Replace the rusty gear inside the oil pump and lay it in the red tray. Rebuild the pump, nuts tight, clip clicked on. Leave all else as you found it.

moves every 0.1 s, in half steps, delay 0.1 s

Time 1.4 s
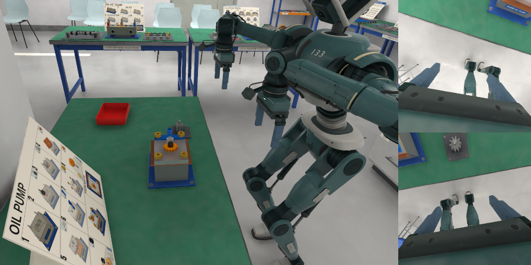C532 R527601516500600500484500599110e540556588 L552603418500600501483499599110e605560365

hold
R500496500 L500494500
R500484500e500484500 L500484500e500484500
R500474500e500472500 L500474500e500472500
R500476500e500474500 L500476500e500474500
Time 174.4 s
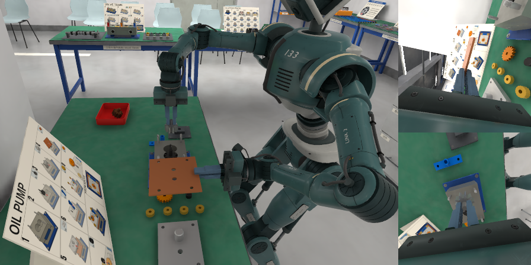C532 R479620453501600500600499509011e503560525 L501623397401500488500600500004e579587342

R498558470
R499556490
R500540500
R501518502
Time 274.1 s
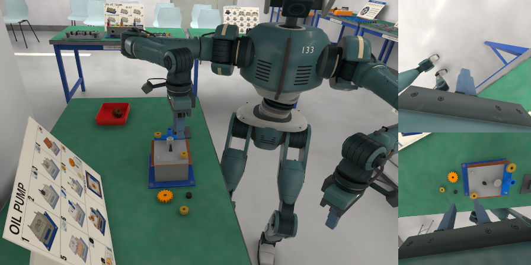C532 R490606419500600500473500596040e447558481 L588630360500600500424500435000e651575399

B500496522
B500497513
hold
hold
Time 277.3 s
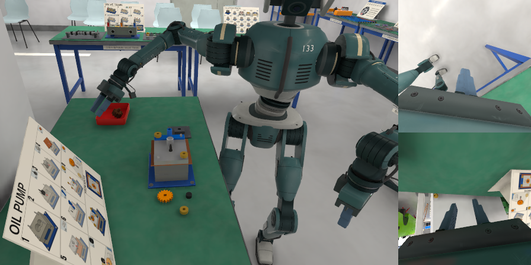C532 R395629487438566458556500417036e479570564 L591631361500600500426500433000e654575403

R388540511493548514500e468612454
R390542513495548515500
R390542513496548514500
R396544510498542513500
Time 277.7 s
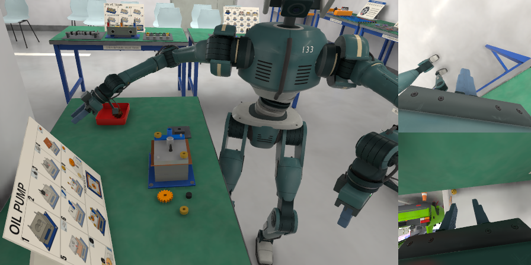C532 R374638489422559477528500404036e472592552 L591630361500600500426500433000e654575403

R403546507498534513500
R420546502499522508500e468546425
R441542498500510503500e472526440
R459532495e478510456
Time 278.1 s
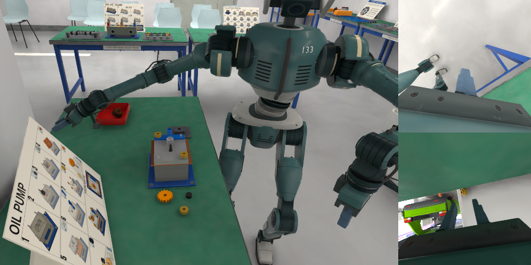C532 R357648490417555490511500401036e464601537 L591631361500600500426500433000e654575403

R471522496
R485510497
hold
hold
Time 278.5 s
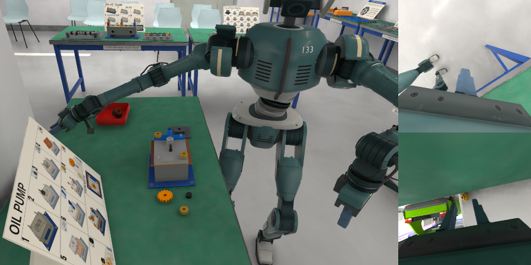C532 R354651490417555490511500401036e462602532 L591630361500600500426500433000e654575403

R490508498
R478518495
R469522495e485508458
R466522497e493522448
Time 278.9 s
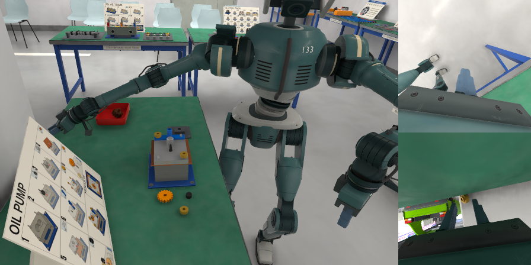C532 R350655489417555490511500401036e460603527 L591630361500600500426500433000e654575403

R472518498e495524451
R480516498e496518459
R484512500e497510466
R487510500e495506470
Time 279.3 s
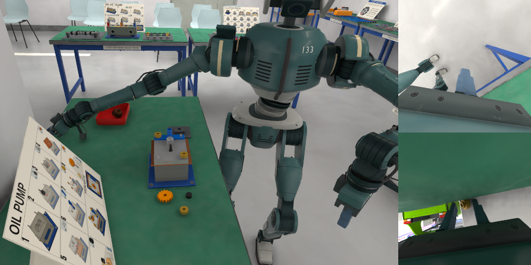C532 R344658488417555490511499401036e458606517 L591630361500600500426500433000e654575403

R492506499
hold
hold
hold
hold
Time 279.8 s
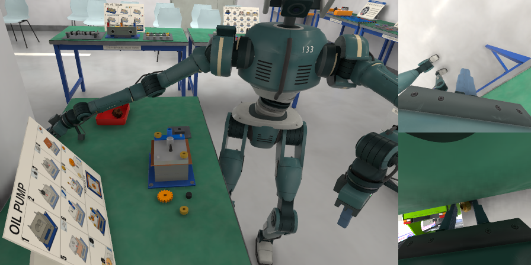C532 R344659488417555490511499401036e458607515 L591631361500600500426500433000e654575403

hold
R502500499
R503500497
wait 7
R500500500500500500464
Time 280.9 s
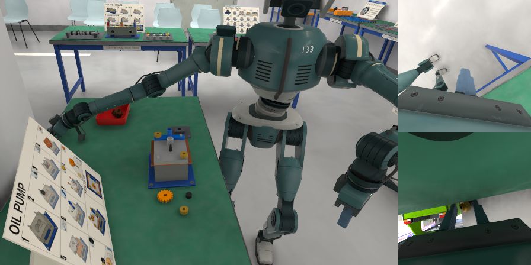C532 R344659488417555490511499401036e458607515 L591630361500600500426500433000e654575403

hold
hold
hold
hold
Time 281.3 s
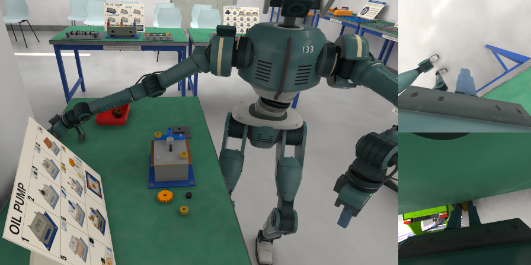C532 R344659488417555490511499401015e458607515 L591630361500600500426500433000e654575403

hold
R501496502
R504486502
R513480502500498500500
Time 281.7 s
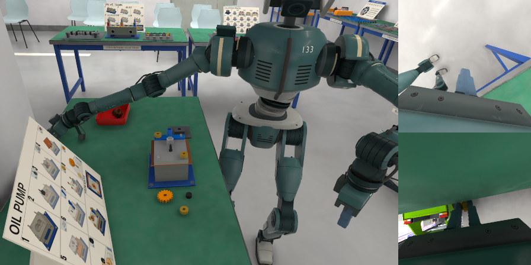C532 R345657488417555490511500401015e459607517 L591630361500600500426500433000e654575403

R521476503
R531478502500496497500
R544484505500490494500
R555490506502486493500
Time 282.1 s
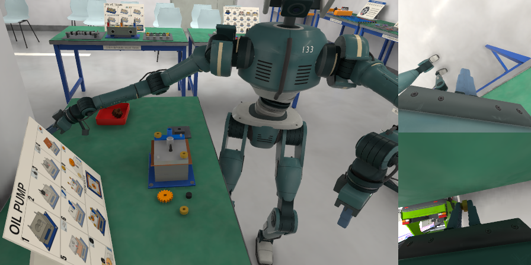C532 R351653489418556487515500401015e463607527 L591631361500600500426500433000e654575403

R561496506501486492500
R554496504501488492500
R538498504502490493500
R523500502500494494500
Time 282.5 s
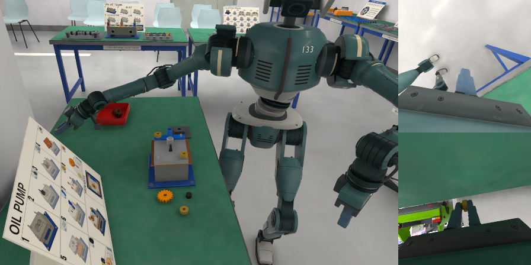C532 R363652490424561480525500403015e468605538 L591630361500600500426500433000e654575403

hold
hold
hold
hold
R510494499500500497500
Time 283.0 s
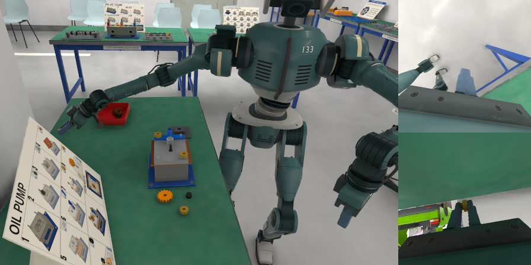C532 R363652490424562480525499403015e468604539 L591630361500600500426500433000e654575403

R524490498500500494500
R546482495499500490500
R566474494497500487500
R584466491497498481500e521462553
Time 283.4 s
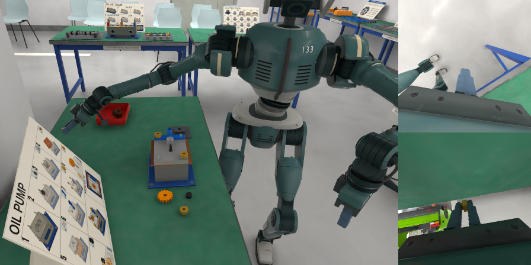C532 R375647489430568479525496403015e472603545 L591631361500600500426500433000e654575403

R597462488497498479500e509428560
R605460487497498479500e505410559
R606460488496498477500e508410549
R605458487496498474500e514430538
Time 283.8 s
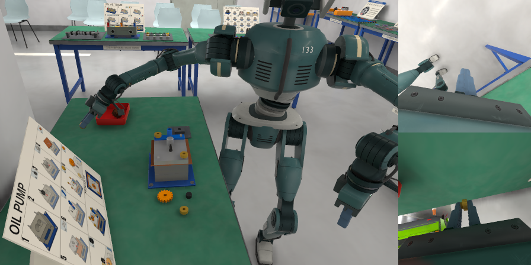C532 R394639487440576477525490404015e475587557 L591630361500600500426500433000e654575403

R605458487496498474500e516436531
R603460488496500477500e520446530
R605460487496500477500e522466523
R602460478496498477500e519484516
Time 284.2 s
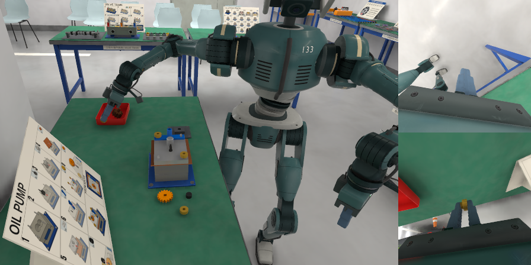C532 R417630484454585474524483404015e479576563 L591631361500600500426500433000e654575403

R602462468496498477500e507492505
R597466454495498475500
R591472441495500475500
R582478427495500478500
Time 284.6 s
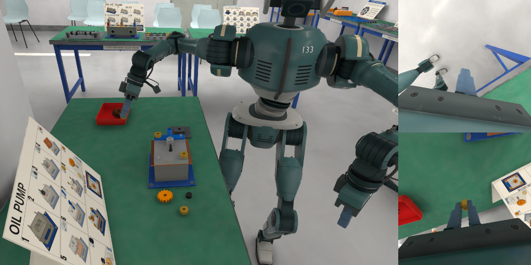C532 R437622474469590470521476405015e477574562 L591630361500600500426500433000e654575403

R573484416496498480500e435506448
R563490407494498481500
R555496401496500483500
R548500399496500483500
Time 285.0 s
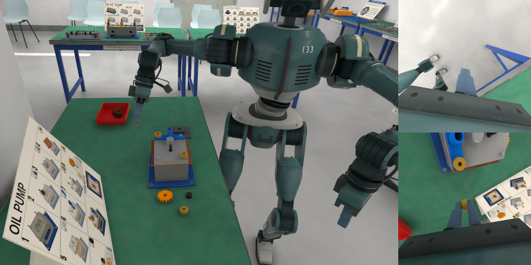C532 R452620452483593467518470406015e461574547 L591630361500600500426500433000e654575403

R545500399495498485500
R544500397495498485500
R544500397495498485500
R543502400495500485500
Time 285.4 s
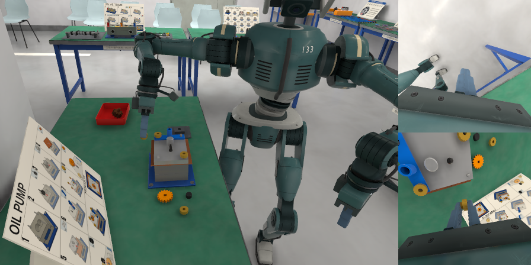C532 R461620432492593464516466407015e448568524 L591630361500600500426500433000e654575403

R542504398494500487500
R542512398494498487500
R542522401495498488500
R537538408497500490500e501484399
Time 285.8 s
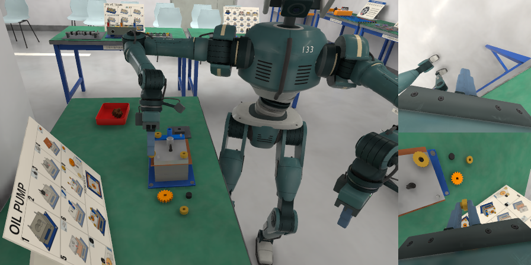C532 R471623407502592461512461409015e443563501 L591630361500600500426500433000e654575403

R532554417496500493500e506486405
R522562436496500495500e509496424
R517568452e509512437
R513570463e511516446
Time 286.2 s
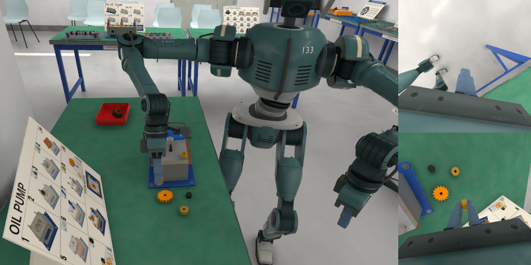C532 R476637394505592460511460409015e445563483 L591630361500600500426500433000e654575403

R510568468
R508564469
R508562472
R506546479
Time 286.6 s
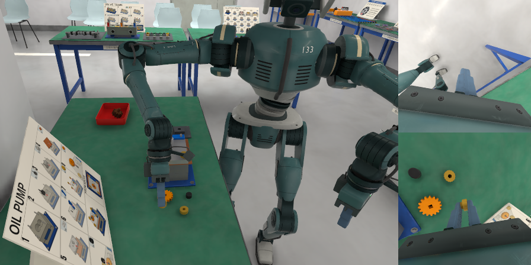C532 R478651387505592460511460409015e448567472 L591631361500600500426500433000e654575403

R504528486
R502512493
hold
hold
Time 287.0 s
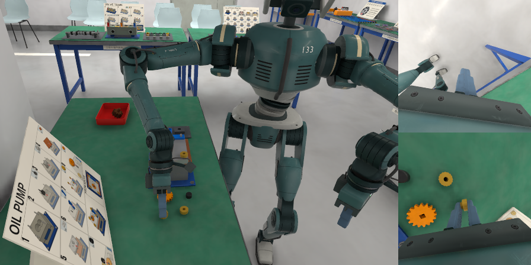C532 R478653386504591460511460409015e449569469 L591630361500600500426500433000e654575403

hold
R500510500
R500522500
R500528500
R500526500
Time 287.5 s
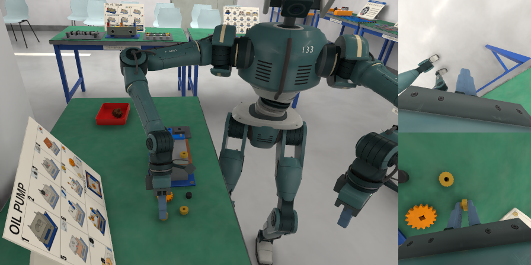C532 R478656386504591459511459409015e450570468 L591630361500600500426500433000e654575403

R500526503
hold
R498526504504498499500
hold
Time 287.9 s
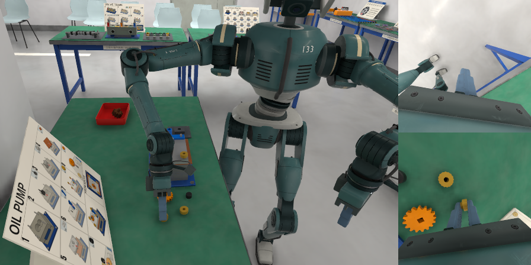C532 R478656385505591458511458410015e450570468 L592630361500600500426500433000e654575403

hold
R498514504e503498492
R498504504e502490493
Re502498496
